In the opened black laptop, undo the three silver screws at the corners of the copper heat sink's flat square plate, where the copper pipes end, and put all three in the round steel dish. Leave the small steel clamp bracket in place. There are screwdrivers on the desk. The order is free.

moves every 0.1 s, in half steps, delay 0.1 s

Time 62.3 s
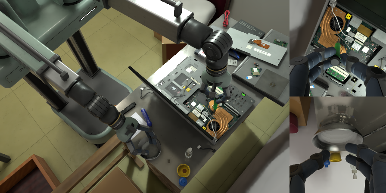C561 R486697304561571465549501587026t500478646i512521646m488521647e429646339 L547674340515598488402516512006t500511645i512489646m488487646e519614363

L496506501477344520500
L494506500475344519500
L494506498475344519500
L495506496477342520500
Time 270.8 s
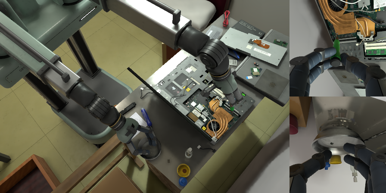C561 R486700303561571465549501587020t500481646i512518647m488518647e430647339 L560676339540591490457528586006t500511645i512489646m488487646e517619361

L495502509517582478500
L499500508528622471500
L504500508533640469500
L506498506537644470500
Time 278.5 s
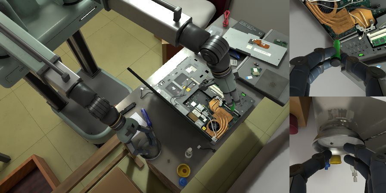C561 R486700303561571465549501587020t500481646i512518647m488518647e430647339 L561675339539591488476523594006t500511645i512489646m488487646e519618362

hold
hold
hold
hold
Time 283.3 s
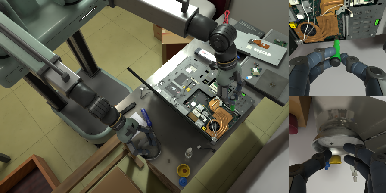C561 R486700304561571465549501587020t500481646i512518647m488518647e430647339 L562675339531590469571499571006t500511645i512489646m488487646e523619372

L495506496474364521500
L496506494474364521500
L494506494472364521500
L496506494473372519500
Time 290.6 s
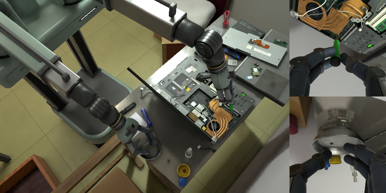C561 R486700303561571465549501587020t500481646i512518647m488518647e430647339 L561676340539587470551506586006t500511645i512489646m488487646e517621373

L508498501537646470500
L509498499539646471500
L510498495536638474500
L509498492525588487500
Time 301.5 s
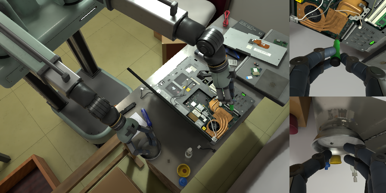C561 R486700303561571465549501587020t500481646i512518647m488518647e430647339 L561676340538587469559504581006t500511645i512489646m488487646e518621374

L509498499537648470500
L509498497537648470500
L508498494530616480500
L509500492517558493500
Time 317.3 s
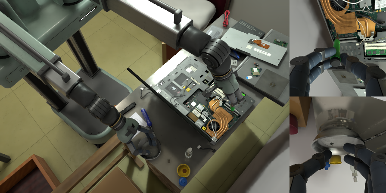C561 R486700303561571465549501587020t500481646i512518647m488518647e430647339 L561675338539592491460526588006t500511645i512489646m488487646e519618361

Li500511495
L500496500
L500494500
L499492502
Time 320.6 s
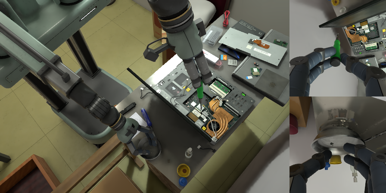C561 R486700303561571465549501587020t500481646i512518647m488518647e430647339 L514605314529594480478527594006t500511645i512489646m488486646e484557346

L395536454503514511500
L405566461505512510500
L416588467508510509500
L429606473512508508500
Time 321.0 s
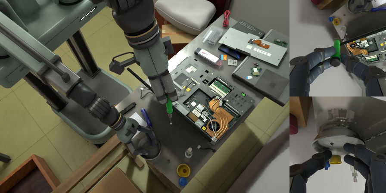C561 R486700303561571465549501587020t500481646i512518647m488518647e430647339 L500611308523595480483524595006t500511645i512489646m488487646e473563340

L442616479515506507500
L456622486517506506500
L465626491518506504500
L475628494520504502500
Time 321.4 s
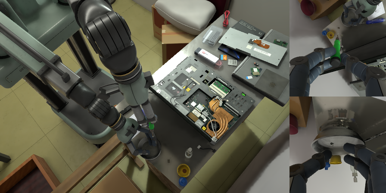C561 R486700303561571465549501587020t500481646i512518647m488518647e430647339 L490631304518597487486516598006t500511645i512489646m488487646e468579333

L482628496520504502500
L489624496518502502500
L494616500515502500500
L496606501
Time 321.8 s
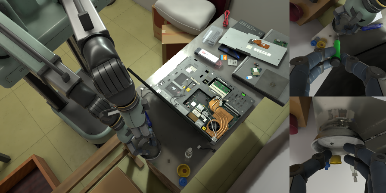C561 R486700303561571465549501587020t500481646i512518647m488518647e430647339 L487652304517598498488505599006t500511645i512489646m488487646e466597327

L497592501
L497578501
L499564502
L499544502
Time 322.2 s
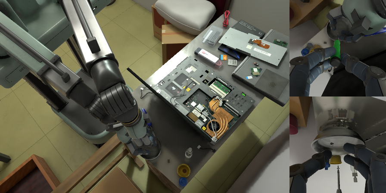C561 R486700303561571465549501587020t500481646i512518647m488518647e430647339 L487668304517598500488502599006t500511645i512489646m488487646e466609327

L499528502
hold
hold
L499500502
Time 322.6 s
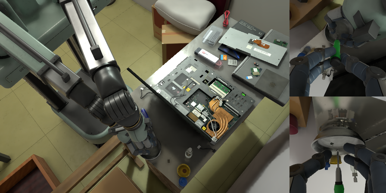C561 R486700303561571465549501587020t500481646i512518647m488518647e430647339 L486673304517598500488502599006t500511645i512489646m488487646e466612327

hold
hold
L500498500
Rt500506500i500495500m500494500
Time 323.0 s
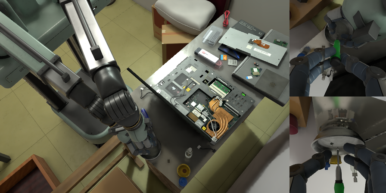C561 R486700303561571465549501587020t500481646i512518647m488518647e430647339 L486673304517598500488502599006t500511645i512489646m488487646e466612327

hold
Rt500506500i500495500m500494500 L498498499
Rt500506500i500495500m500494500
Rt500505500i500495500m500494500
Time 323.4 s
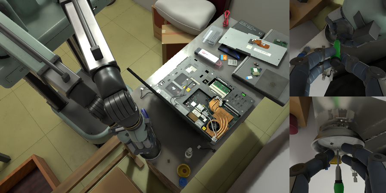C561 R486700303561571465549501587008t500487646i512513647m488512647e430647339 L486673304517598500488502599006t500511645i512489646m488487646e466612327

Rt500506500i500495500m500494500
Rt500505500i500494500m500494500 L499498502
Rt500501499i500499499m500498499
Rt500504498i500497498m500496498
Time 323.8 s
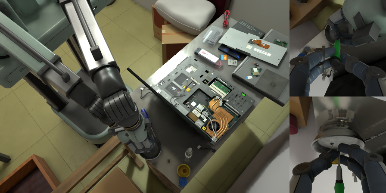C561 R486700303561571465549501587000t500493646i512507647m488505647e430647339 L486673304517598500488502599006t500511645i512489646m488486646e465612327

Rt500506497i500496498m500496498
Rt500504498i500497499m500498499
hold
Rt500504498m500498499
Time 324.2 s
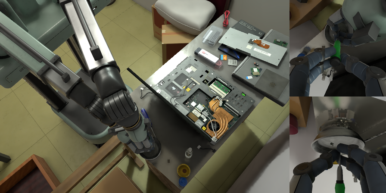C561 R486700303561571465549501587000t500494645i512507646m488504646e430647339 L486673304517598500488502599006t500511645i512489646m488486646e465612327

Ri500497499m500497499
Rt500505498i500496499 L500498500
L500494500
L500490500
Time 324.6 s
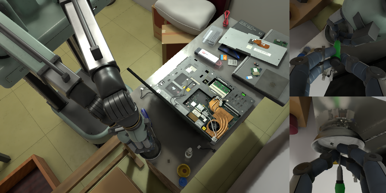C561 R486700303561571465549501587000t500494645i512506646m488504646e430647339 L486673304517598500488502599006t500511645i512489646m488486646e465612327

Rt500505498 L500486500
Rt500505498m500496499 L500482500
Rt500505498i500497499 L500476500i500512494
Rt500503499i500499500m500497499 L500470500
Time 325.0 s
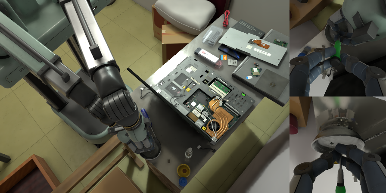C561 R486700303561571465549501587000t500496644i512504645m488504646e430647339 L486671304517598500488502599006t500511645i512489646m488486646e465610327

Rt500502499m500498499 L500466500
Rm500498499 L502466501
Rt500504499i500498499m500497499 L502474501
Rt500505498m500496498
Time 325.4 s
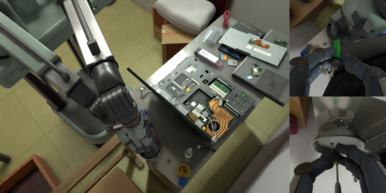C561 R486700303561571465549501587000t500496644i512504646m488504646e430647339 L486666304517598500488502599006t500511645i512489646m488486646e466606327

Ri500497499m500495498
Rt500505498
Rt500506497i500496498 L499498502
Rt500501500i500499500m500499500
Ri500499500
Ri500499500
Rt500501500i500499500
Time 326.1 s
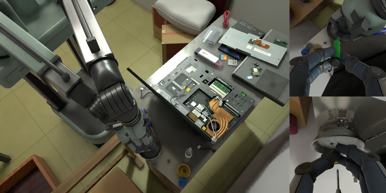C561 R486700303561571465549501587000t500495645i512504646m488504646e430647339 L486665304517598500488502599006t500511645i512489646m488486646e466606327

hold
Rm500499499
Rt500500499
hold
Rt500501499
Rt500502499m500498499
Ri500498499
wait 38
Li500511496
hold
hold
hold
hold
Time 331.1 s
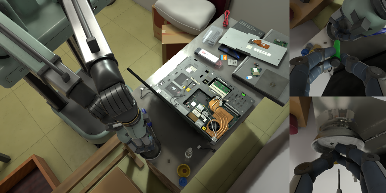C561 R486700303561571465549501587000t500495645i512504646m488504646e430647339 L486665304517598500488502599006t500511645i512489646m488486646e466606327

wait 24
R500494500i500499499 L500494500
R500490500t500497500i500503500m500503500 L501490498
R499480502t500489501i500511501m500511501 L503480499500498500500
R499470502499502497500t500483501i500516501m500516501 L503472499500494500500
R496462505495506496500i500514500m500514500 L504464499500492500500
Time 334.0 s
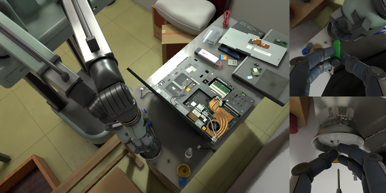C561 R486697303561570464550501587009t500486646i512512647m488512647e429646339 L487663304517598500487502599006t500511645i512489646m488486646e466604326

R496460507494510494500 L502460501500490500500
R491460508489516490500i500504500 L502462501500490500500
R491462510485520487500 L500466500500488500500
R488464511482524486500 L498470499500488500500
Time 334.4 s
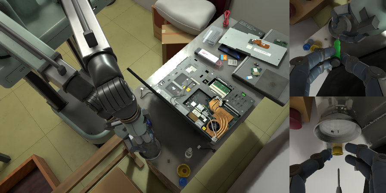C561 R485691304561565456556503583025t500478646i512521647m488521646e428643344 L487657303517598501481502598006t500511645i512489646m488486646e466598326

R489466513482524484500 L496474499499486502500
R489466515480524483500 L494478498499486502500
R489466515480524483500 L494482498499484502500
R487466513478522483500 L495484496500484500500
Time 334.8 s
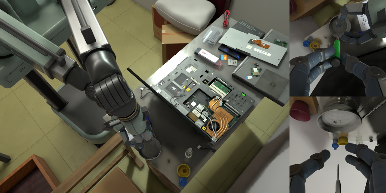C561 R483686306560555441567506574026t500478646i512521647m488521646e426643353 L486653303516599502473502596006t500511645i512489646m488486646e466595324

R487464513476522482500 L495486496500484500500i500512495
R487462513475520479500 L493488496500484500500
R487460513475520479500 L490490497500484500500
R487458513475518479500 L490490497498484499500
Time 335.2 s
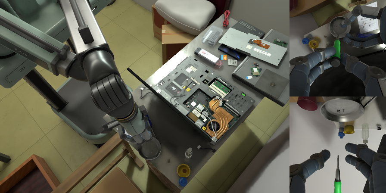C561 R480680308557540428576508564026t500478646i512521647m488521646e425645361 L485651302516599504464502593006t500511645i512489646m488486646e465594323

R487460515475516479500 L490490499498486499500
R487460515475516479500 L487490502498486499500
R487460515475514479500 L483490507499486502500
R485460514473512479500 L482488511499488502500
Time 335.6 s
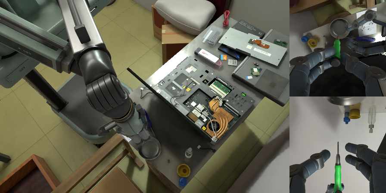C561 R478673310553523419583507556026t500478646i512521647m488521646e424648367 L483650302516599504457503590006t500511645i512489646m488486646e464593323

R485460514475510479500 L484488512499490502500
R487464513477508480500 L484488510500492500500
R488468511480506483500 L487490508500492500500
R492478506485504489500 L489492507
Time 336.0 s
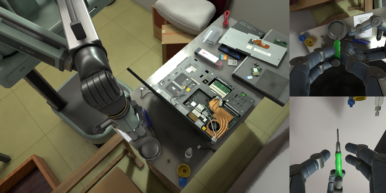C561 R476667312551506414586504551026t500478646i512521647m488521646e424651371 L480648304515599505452503588006t500511645i512489646m488486646e462591324

R494484504490502493500 L492494504500496500500
hold
hold
hold
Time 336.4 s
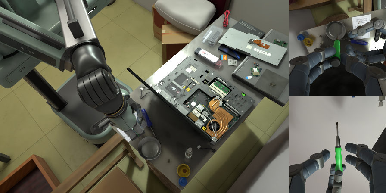C561 R475665312550500413587504550026t500478646i512521647m488521646e423652371 L479648305515599505450503587006t500511645i512489646m488486646e461591324

hold
R504498495
R508498488
R516498476503500499500
R521498469
R521498469
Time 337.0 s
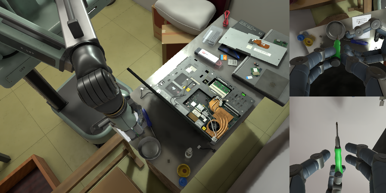C561 R477665310550501413587503550026t500478646i512521647m488521646e426652369 L479648305515599505450503587006t500511645i512489646m488486646e461591324

R517498474
hold
R504498493
hold
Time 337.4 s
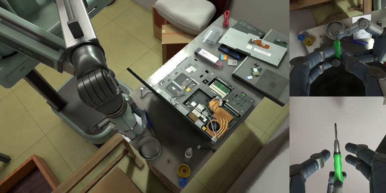C561 R479665306550501413587503550026t500478646i512521647m488521646e428652366 L479648305515599505450503587006t500511645i512489646m488486646e461591324

hold
hold
Rt500506500i500495500m500495500
hold
Rt500506500i500495500
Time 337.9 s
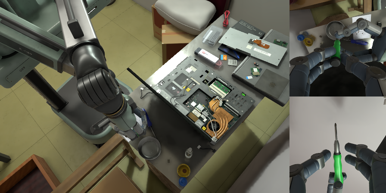C561 R479665306550501413587503550019t500482646i512518647m488518646e428652366 L479648305515599505450503587006t500511645i512489646m488486646e461591324

Rt500506500i500495500m500495500
Rt500505500i500495500m500495500
Rt500506500i500495500m500495500
Rt500501500i500495500m500499500
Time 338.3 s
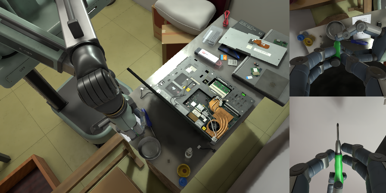C561 R479665306550501413587503550009t500487646i512513647m488514647e428652366 L479648305515599505450503587006t500511645i512489646m488486646e461591324

Rt500502499i500499500m500499500
Rt500507497i500496498m500495498
Rt500513495i500493497m500491497
Rt500515493i500490495m500489495
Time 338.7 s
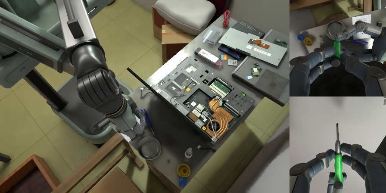C561 R479665306550501413587503550007t500488646i512512647m488513647e428652366 L479648305515599505450503587006t500511645i512489646m488486646e461591324

Ri500490496m500490496
Rm500489496
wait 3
Lt500492497i500506497m500507498
Lt500501500i500501500m500501500
Lt500502500i500498500m500498500
Lt500504500i500496500m500496500
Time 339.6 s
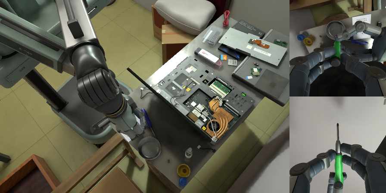C561 R479665306550501413587503550006t500489646i512512647m488513647e428652366 L479648305515599505450503587009t500513646i512488647m488486647e461591324

Lt500509500i500491500m500491500
Li500490500m500491500
Li500494500
Lt500502500i500498500m500501500
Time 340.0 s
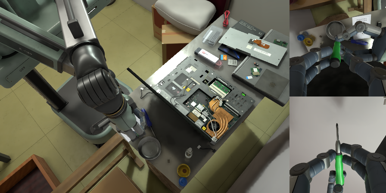C561 R479665306550501413587503550006t500489645i512511647m488513647e428652366 L479648305515599505450503587025t500521646i512480646m488477647e461591324

hold
Li500501500
hold
hold
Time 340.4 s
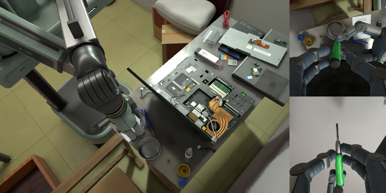C561 R479665306550501413587503550006t500489645i512511647m488513647e428652366 L479648305515599505450503587025t500522646i512479646m488479647e461591324

R500498500499500504500 L501500503
R500498500495500509500 L505500504
R500498500488500517500 L510502507
R500498500481500527500 L516504509
R499500502474498540500 L521508513
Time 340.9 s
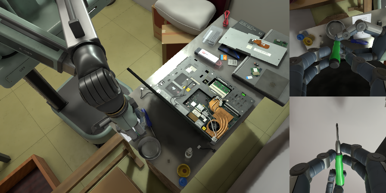C561 R479665306550501413586512550006t500489645i512511647m488513647e428652366 L481648305515599505450503587025t500522646i512480646m488480647e462591325

R499498502467498550500 L525512514
R500498500463498557500 L527516515
R500498500458498564500 L527522515
R500498500455498567500 L525526514
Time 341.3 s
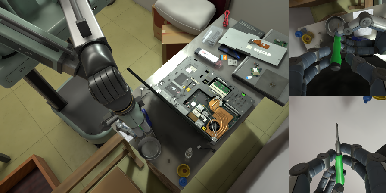C561 R479665306551499414576547545006t500489645i512511647m488513647e427653366 L485651308515599505450503587025t500522646i512480646m488480647e465593327

R500500500454498569500 L523530514
R500500500454498569500 L519530512
R500500500456498566500t500512495i500490496m500488495 L516528509
R499498502459498560500 L511526506
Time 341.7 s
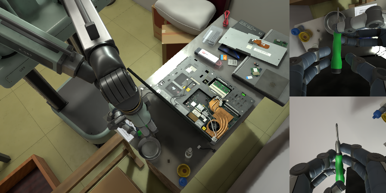C561 R479665306553497415550582528006t500489645i512511647m488513647e426654365 L488656310515599505450503587025t500522646i512480646m488480647e468598329

R499498502464498553500 L508524502
R500498500471500543500 L504520501
R500498500479500531500 L502514501
R500498500488500519500 L500508500
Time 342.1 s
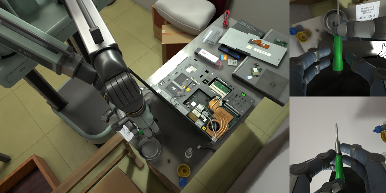C561 R479665306554496416525596512006t500489646i512511646m488513647e426654365 L489660310515599505450503587025t500522646i512480646m488480647e469601329

hold
hold
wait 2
R500498500500500500500 Lt500494499i500505500m500505500
hold
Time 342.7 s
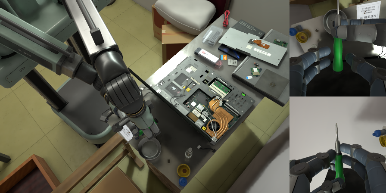C561 R479665306555496416521597510006t500489646i512511646m488513647e425654365 L489660310515599505450503587025t500522646i512480646m488480647e469602329

Lt500494500i500505500m500505500
L500496500t500495500i500505500m500505500
Lt500495500i500505500m500505500
Lt500499500i500505500m500505500
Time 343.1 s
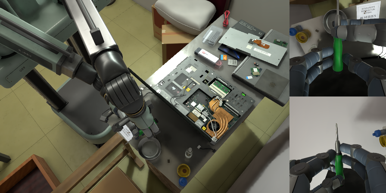C561 R479665306555496416521597510006t500489646i512511646m488513647e425654365 L489660310515599505450503587012t500515646i512485647m488485647e469601329

Lt500496499i500502499m500503499
Lt500490496i500506497m500507497
Lt500484492i500510495m500511495
Lt500483492i500511495m500512495
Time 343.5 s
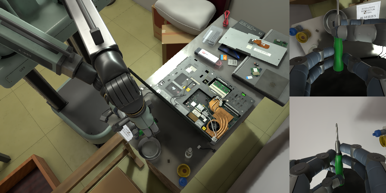C561 R479665306555496416521597510006t500489646i512511646m488513647e425654365 L489660310515599505450503587010t500514646i512487646m488487647e469601329

Li500512495m500513494
hold
Lm500513495
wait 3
Rt500507497i500495498m500494497
Rt500501500i500499500m500499500
